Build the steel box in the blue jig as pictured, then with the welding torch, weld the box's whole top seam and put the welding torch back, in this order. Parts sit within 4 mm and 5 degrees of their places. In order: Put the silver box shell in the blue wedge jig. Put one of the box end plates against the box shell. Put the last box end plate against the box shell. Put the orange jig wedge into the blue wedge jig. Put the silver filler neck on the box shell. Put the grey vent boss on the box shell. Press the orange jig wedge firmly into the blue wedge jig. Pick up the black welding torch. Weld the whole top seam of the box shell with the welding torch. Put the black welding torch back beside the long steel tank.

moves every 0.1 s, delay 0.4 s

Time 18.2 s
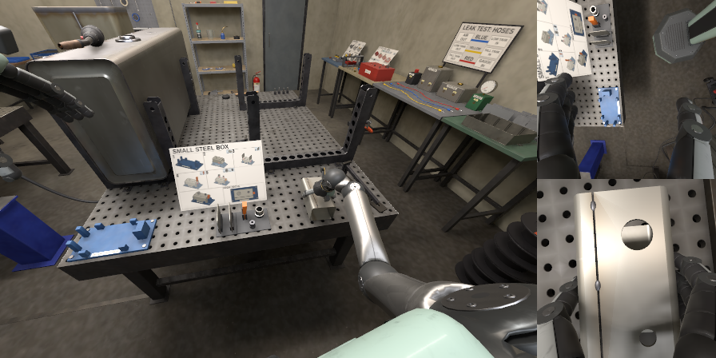C541 R558666411495586551600501509104t500439645i523560647m500560647r477560647e571627296 L410537319521597514504514401126t500576645i523426647m500426647r477426647e397483233 E480541

hold
hold
hold
hold
R497492499501499499500
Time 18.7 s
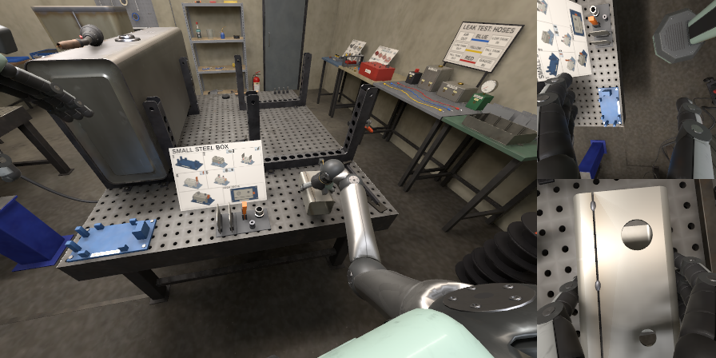C541 R555655411495586550600501507104t500439645i523560647m500560647r477560647e564626297 L410537319521597514503514401126t500576645i523426647m500426647r477426647e397483232 E480541

R493488502500497499500e503493510
R487483505500494499500e502488518
R482480507500492499500e500485521
R476480507500490499500e500482524
R473481504500488499500e504479525
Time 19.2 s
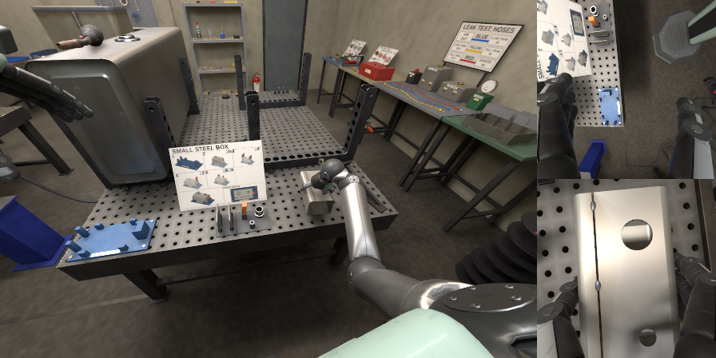C541 R555655411496586550600501507104t500439645i523560647m500560647r477560647e564626298 L410537319521597514503514401126t500576645i523426647m500426647r477426647e397483232 E480541

R472484498499486499500e510477524
R473488492499485499500e518477520
R479493486500486498500e524481513
R487500481499488498500e526487505
R492504479499489499500e527490500
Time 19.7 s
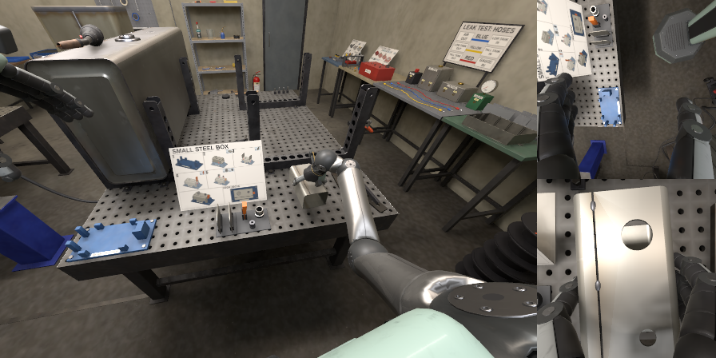C542 R544648415490586549597498523104t500439645i523560647m500560647r477560647e566618308 L410537319521597514503514401126t500576645i523426647m500426647r477426647e397483232 E480541

R497506478500491500500e527493496
R500505480500494500500e522496495
R501501487500497500500e512497497
R500497494e503497500
Re499498502
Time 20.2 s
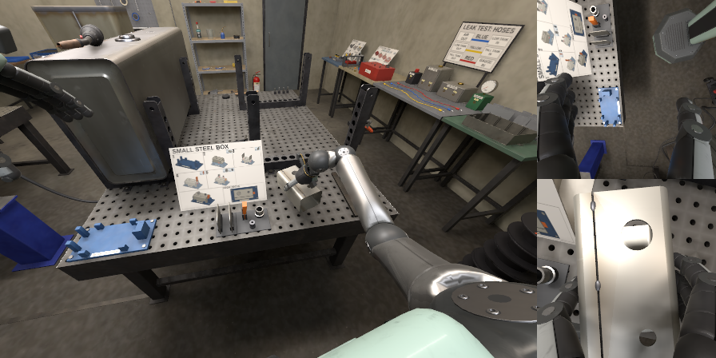C541 R533648408481587545589495546104t500439645i523560647m500560647r477560647e579610313 L410537319521597514503514401126t500576645i523426647m500426647r477426647e397483232 E480541

R500496498
hold
hold
R499493498500499500500
R494490498500497500500e497493508
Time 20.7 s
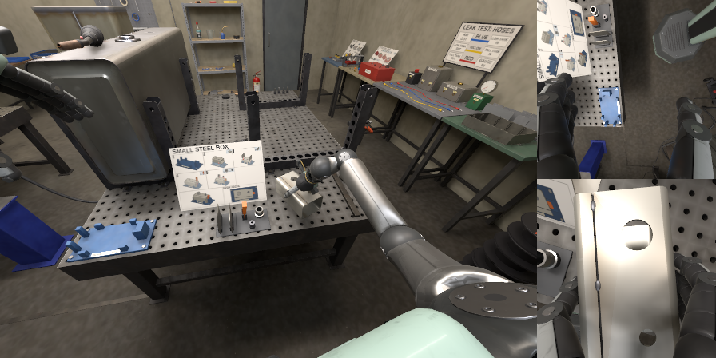C541 R533651403478587544586495551104t500439645i523560647m500560647r477560647e585610310 L410537319521597514503514401126t500576645i523426647m500426647r477426647e397483232 E480541

R486485500500495500500e497488512
R480480500500492500500e496483517
R475475499500489500500e496478520
R471473497500486501500e497473521
R469471494500484501500e499469521
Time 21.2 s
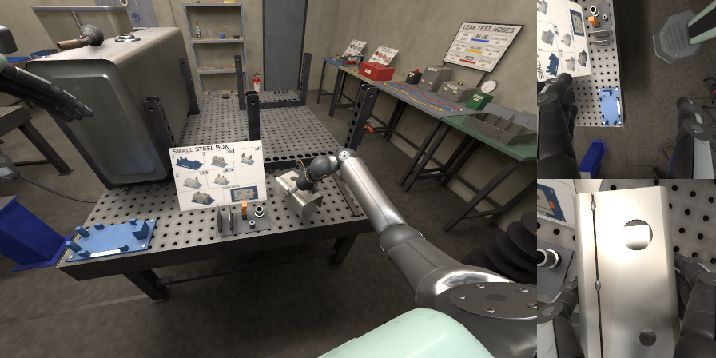C541 R532650403478587543585496553104t500439645i523560647m500560647r477560647e585609311 L410537319521597514503514401126t500576645i523426647m500426647r477426647e397483232 E480541

R472473490499483501500e501467519
R474475485499482502500e504467517
R480478482499482502500e509468512
R488484479499483501500e511470509
R494487479499485501500e514472505
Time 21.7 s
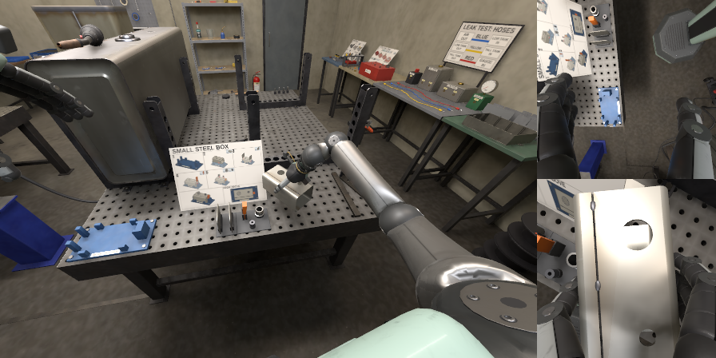C542 R518640403468587537571496570104t500439645i523560647m500560647r477560647e585597320 L410537319521597514504514401126t500576645i523426647m500426647r477426647e397483232 E480541

R499491478499487501500e515476502
R503492480499489501500e515479499
R506494483499492501500e513483498
R505495488499495501500e508489499
R503496491500497501500e505492500
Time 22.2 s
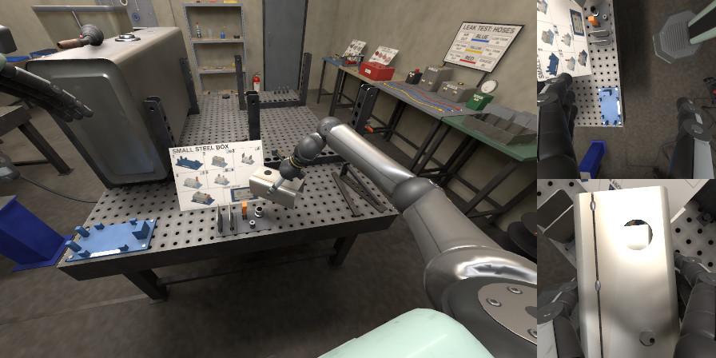C541 R508632394457587524545498589104t500439645i523560647m500560647r477560647e591581326 L410537319521597514503514401126t500576645i523426647m500426647r477426647e398483232 E480541

R501495495500498500500e501495501
Re497499502
R501495499500500500500
hold
hold
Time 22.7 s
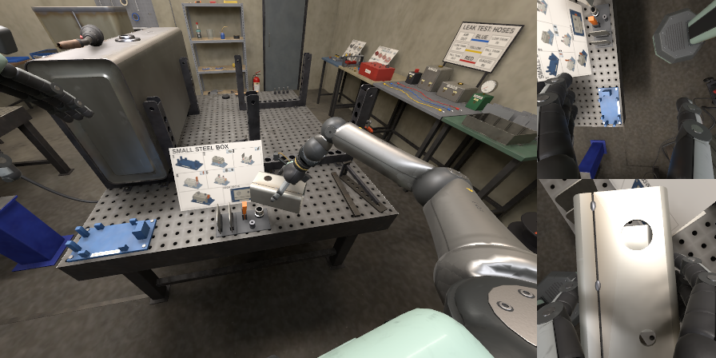C541 R510631387453587516533500594104t500439645i523560647m500560647r477560647e598574324 L410537319521597514503514401126t500576645i523426647m500426647r477426647e397483232 E480541

R500495497 B501502500
B502507499
B504514498
B506521497
B508527496
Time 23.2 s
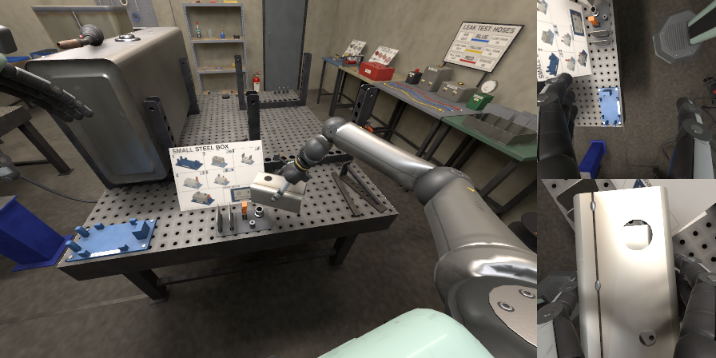C541 R510631387453587516532500595104t500439645i523560647m500560647r477560647e598574324 L410537319521597514503514401126t500576645i523426647m500426647r477426647e397483232 E480541

B509532496
B511538495
B513542494
B514547493
B515552492
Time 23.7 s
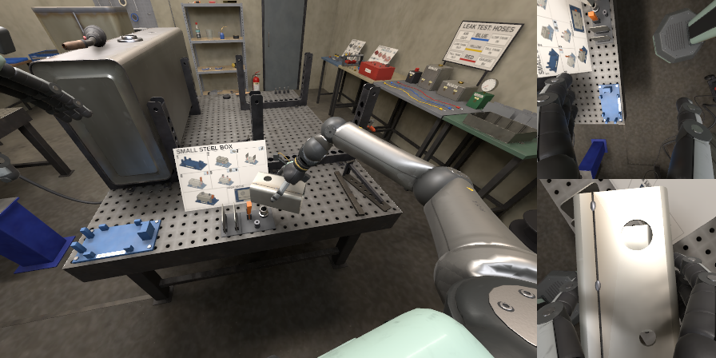C541 R509631387452587516532500595104t500439645i523560647m500560647r477560647e596574324 L409537319521597514504514401126t500576645i523426647m500426647r477426647e396483232 E480541

B517557492
B518559492
B519564491
B519565491
B520568491
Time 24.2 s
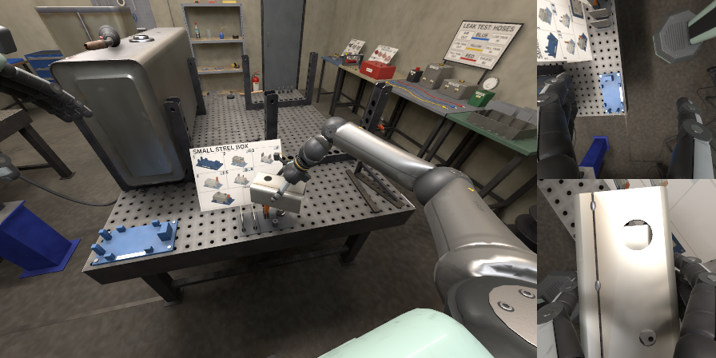C542 R509631387452586516532500595104t500439645i523560647m500560647r477560647e596574324 L410537319521597514503514401126t500576645i523426647m500426647r477426647e396483232 E480541

B520568490
B521570490
B521571490
B521571490
B521570490
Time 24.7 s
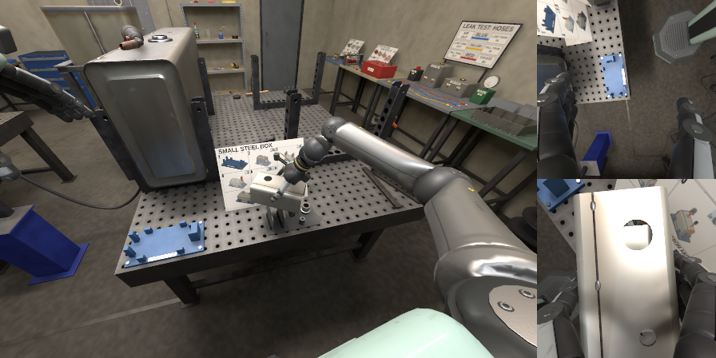C541 R510631387453587516532500595104t500439645i523560647m500560647r477560647e598574324 L410537319521597514504514401126t500576645i523426647m500426647r477426647e397483232 E480541

B521567490
B520567490
B519564491
B518561492
B517558492
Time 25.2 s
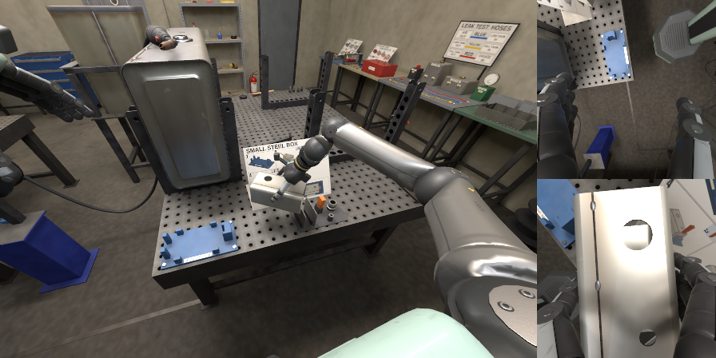C541 R510631387453587516532500595104t500439645i523560647m500560647r477560647e598574324 L410537319521597514504514401126t500576645i523426647m500426647r477426647e398483232 E480541

B516554492
B515550493
B514546493
B512540494
B510535495
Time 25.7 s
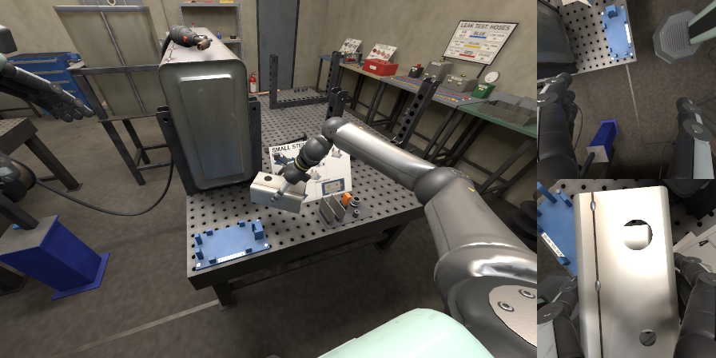C541 R510631387453587516532500595104t500439645i523560647m500560647r477560647e598574324 L410537319521597514503514401126t500576645i523426647m500426647r477426647e398483232 E480541

B508529496
B507523497
B505517498
B503511498
hold
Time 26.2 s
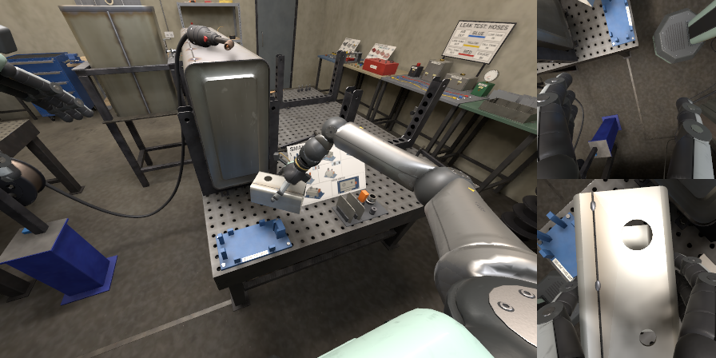C541 R510631386453587516532500595104t500439645i523560647m500560647r477560647e597574324 L410537319521597514504514401126t500576645i523426647m500426647r477426647e396483232 E480541

hold
hold
R494500488502494501500
R484503477503487502500
R475505466503480503500
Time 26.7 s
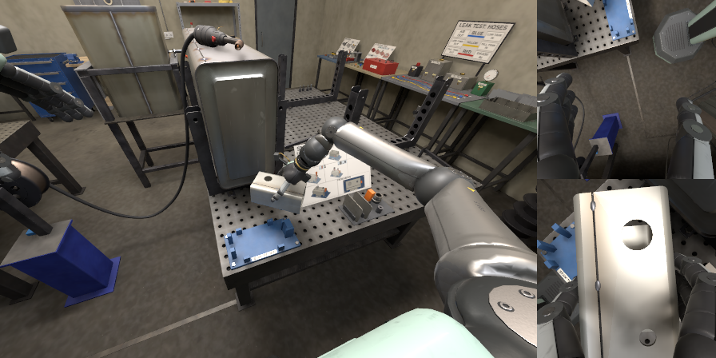C541 R510631386453587516532500595104t500439645i523560647m500560647r477560647e599574324 L410537319521597514504514401126t500576645i523426647m500426647r477426647e398483232 E480541

R472503462503477503500
R473506459502476502500
R477509462501477500500
R481512465499477498500e479501511
R484514471498479497500e477495513
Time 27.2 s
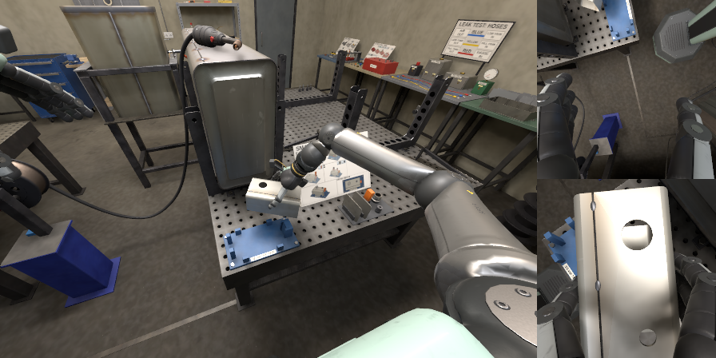C541 R504634379448585510516498599104t500439645i523560647m500560647r477560647e598576323 L410537319521597514503514401126t500576645i523426647m500426647r477426647e397483232 E480541

R490519481498486497500e481499509
R495524488499492498500e486505505
R500523493e492508501
R501516497e494506501
R501507499500500500500
